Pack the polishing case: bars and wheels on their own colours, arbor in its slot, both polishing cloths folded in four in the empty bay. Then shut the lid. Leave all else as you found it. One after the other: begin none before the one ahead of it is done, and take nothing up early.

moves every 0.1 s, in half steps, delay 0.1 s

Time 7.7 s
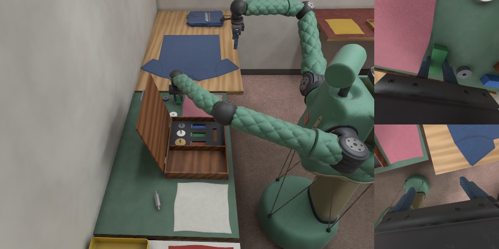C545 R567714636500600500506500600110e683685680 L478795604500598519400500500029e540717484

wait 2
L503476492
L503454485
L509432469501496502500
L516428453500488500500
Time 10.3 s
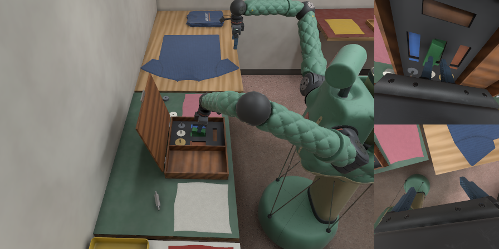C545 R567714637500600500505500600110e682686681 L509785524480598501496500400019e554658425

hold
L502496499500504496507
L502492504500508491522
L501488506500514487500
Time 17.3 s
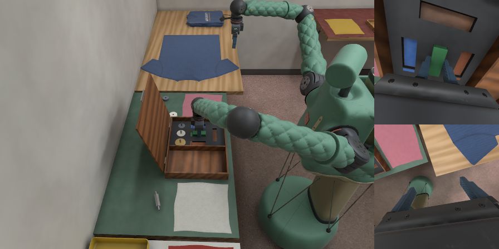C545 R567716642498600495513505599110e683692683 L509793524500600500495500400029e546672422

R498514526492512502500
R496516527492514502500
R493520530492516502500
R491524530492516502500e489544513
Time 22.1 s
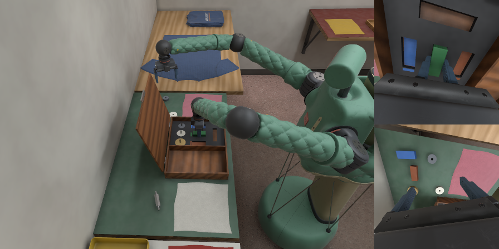C545 R462752601500600499595500532110e577718651 L509793524500600500495500400029e547671422

R500492496
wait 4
R503496496
R504494495
R504492495
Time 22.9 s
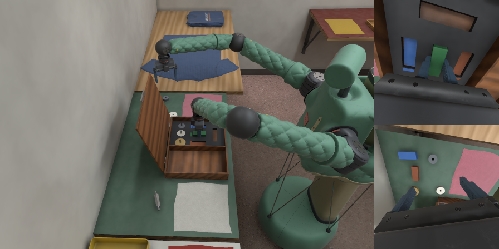C545 R462752601500600500595500531110e577718651 L509793524500600500495500400029e547671422

hold
hold
hold
R490510494500504500494 L504498498500500500510
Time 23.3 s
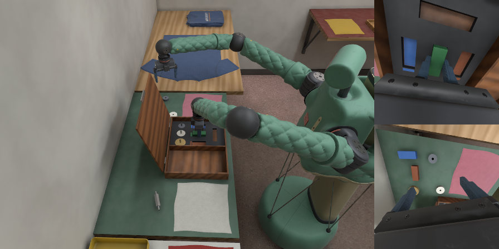C545 R462751601500600500595500531110e577717651 L509793524500600500495500400029e547671422

R476524488500508500482 L504498498500500500509
R459542481500514500500 L501496497
R446552478500518500485 L501490497
R438562476500520500500 L502474499
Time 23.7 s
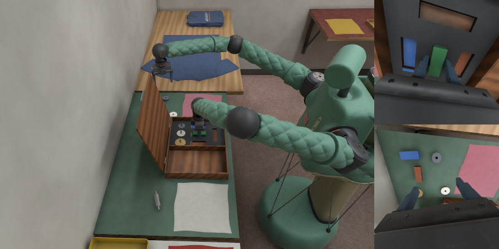C545 R454759598500600500597500523077e571720645 L509793524500600500495500400038e547671422

R434568473501522502485 L504454498
R434568473501524502500 L503432492
R435570475501524502496 L502416483
R451564480501516502500 L502418461500510500500
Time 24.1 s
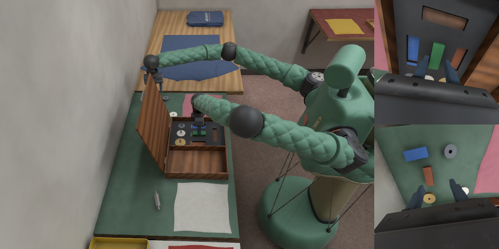C545 R441772594501600500600500509058e563725636 L509784523500600500495500400038e549667420

R470560486501510502500 L500430435500520500500e519488436
R487546493 L500454408500528500500
R495532496 L500472394500534500500
R500516500 L499484384500536500500
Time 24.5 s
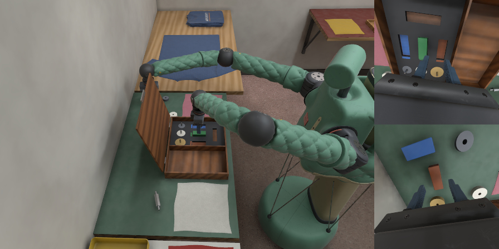C545 R435784591500600500600500502058e558730629 L509772509500600500481500402038e555662406

L500484381500536500500
L501480385500536500500e526528401
L500476386500536500500e530526406
L500474387500536500500e534528408
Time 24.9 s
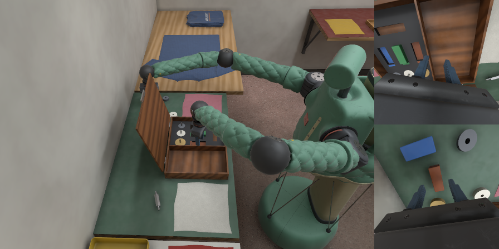C545 R435786591500600500600500502058e558732629 L509768485499600501456500410038e562666382

L500474386497534499500e537532409
L500474386497534499500e539534415
L498472386500534500500e541540414
L499470388500534500500e537566407
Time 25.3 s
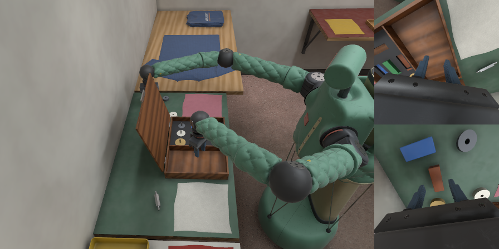C545 R435786592500600500600500502058e558732629 L508763462500600500435500424038e572670361

L500470386500536500500e540570407
L500474386500536500500e544556423
L500472387500536500500e548540435
L501470389497534499500e549538439
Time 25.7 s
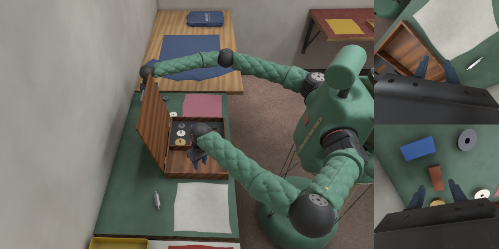C545 R435786591500600500600500502058e557732629 L507758439500600501418500443038e583681341

L501470392498534501500e545536448
L499472397498532501500e542532456
L500478408500528500500e533528467
L501482432499522498500
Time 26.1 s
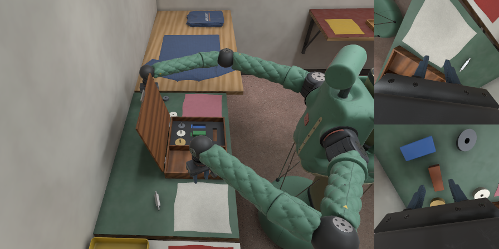C545 R435785591500600500600500502058e557732629 L507753417499600501407500463038e596688328

L501486459497514499500
L500490482498506501500
hold
hold
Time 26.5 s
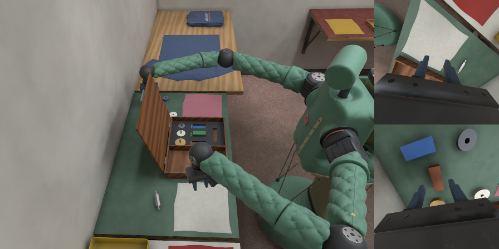C545 R435786591500600500600500502058e557732629 L507751409500600501404500472038e601692323

L504498503
hold
hold
R502498504 L502496504
R503498505 L503496505
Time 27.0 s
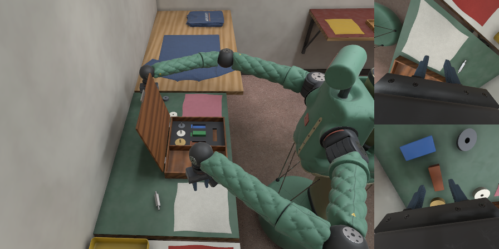C545 R435785591500600500600500502058e557732629 L507751409500600500404500472038e601692323

hold
hold
hold
R504512503500502500500
R505528504
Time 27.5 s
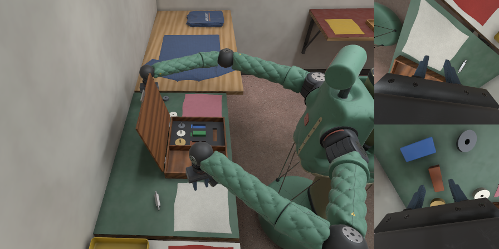C545 R435786592500600500600500502058e558732629 L507751409500600500404500472038e601692323

R505536504499502498500
R502530504
R503526501
R503522501
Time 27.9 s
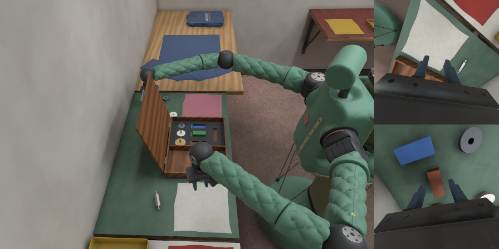C545 R435792592501600500600499501058e557735629 L507751409500600500404500472038e601692323

hold
R503502501
hold
R504498503500500500461
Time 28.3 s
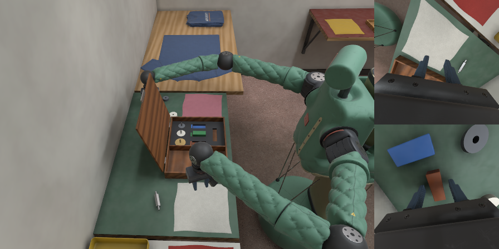C545 R436795592501600500600499501058e557737629 L507751409500600500404500472038e601692323

hold
hold
hold
hold
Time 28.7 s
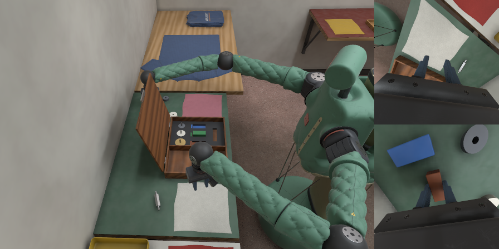C545 R436795592501600500600499501029e557737629 L507751409500600500404500472038e601692323

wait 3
R503476501
R507452501
R522428500501496502500
R544424498500490500500 L504496503
R574432496500476500500
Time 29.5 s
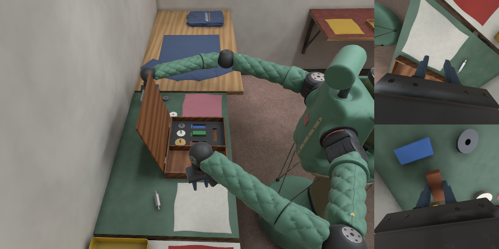C545 R437788592500600500600500502029e559733631 L507751409500600500404500472038e601692323

R602450493500462500500e545482562
R613466489500458500500
R619474482499456498500
R614482468498456496500
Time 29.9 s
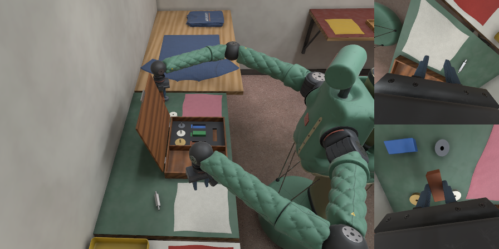C545 R458777590499600501596501527029e573728649 L507751409500600500404500472038e601692323

R610484452499452498500 L500498500
R597486430499452498500
R581490413499454498500e495498496
R568494395499454498500e477498478
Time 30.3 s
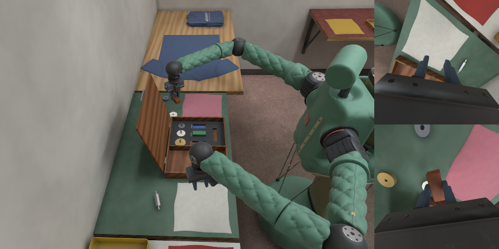C545 R479774578500600501582500557029e579728655 L507751409500600500404500471038e601692323

R554496391499458498500e468500469
R548498388499458498500
R546496384498458501500
R546498389498460501500
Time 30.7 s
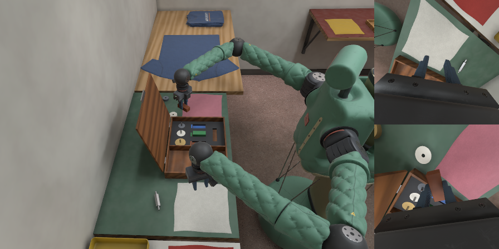C545 R488774559500600501564499577029e575727651 L507751409500600500404500472038e601692324

R547496386500458500500
R546496389500460500500e448502439
R544496389499460498500e449500436
R545500391497460499500e453498434
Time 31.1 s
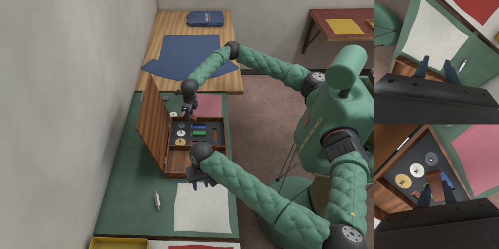C545 R497774535499600501539499592029e566727641 L507751409500600500404500472038e601692323

R544506397498460501500e453508434 Le488504508
R536516412500464500500e459518442
R529532433500472500500e465524450
R519552459500484500500e477532464
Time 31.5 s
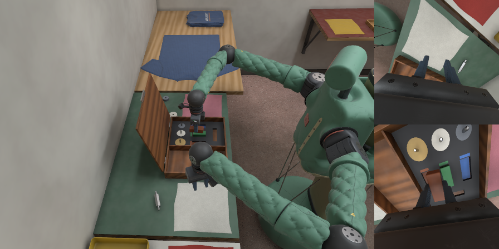C545 R505775514499600500512500599029e558727629 L507751409500600500404500472038e601691324

R512558476e484536477 Le488504506
R506552490e490532485
R504536495498500501500 Le488490506
R504522500
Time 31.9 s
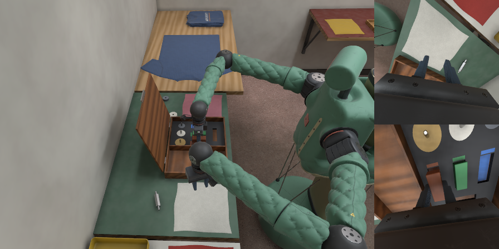C545 R508788507499600501505499600029e555733625 L507751409500600500404500472038e601693324

hold
hold
hold
hold
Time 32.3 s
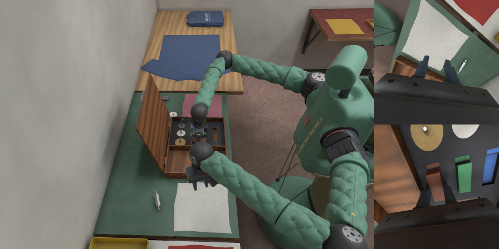C545 R508790507499600500505500600029e555733625 L507751409500600500404500472038e601692324

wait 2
R502498504
R500498504500498500500
R500500504
R501504502
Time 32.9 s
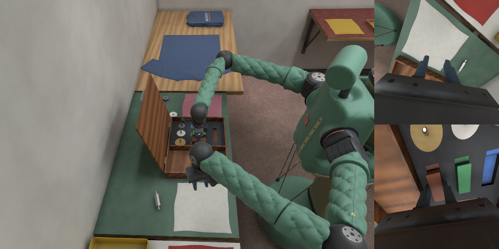C545 R508790508499600500504500600029e555733625 L507751409500600500404500472038e601692324

R501506502
R503506501
R503506501
R503506501
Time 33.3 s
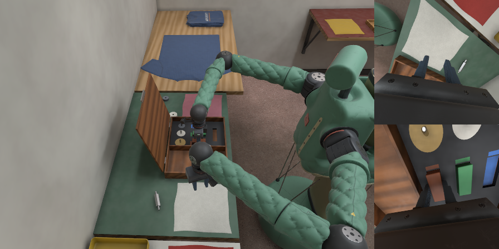C545 R508792507499600500504500600029e555734625 L507751409500600500404500472038e601692324

R501506502
R501506502
hold
R503500501
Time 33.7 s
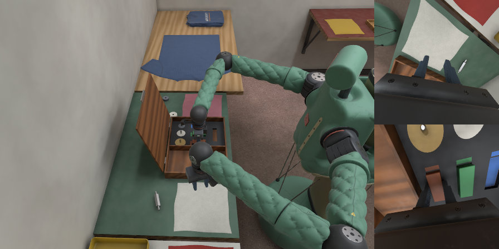C545 R508793508500600500504500600029e555735625 L507751409500600500404500472038e601692324

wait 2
R504500503500500500510
R504498503500500500509
hold
R501492502
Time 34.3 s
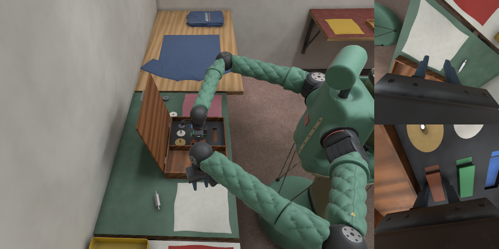C545 R508794508500600501504499600038e555735625 L507751409500600500404500472038e601692324

R501474502
R501454502
R498430505
R494416514
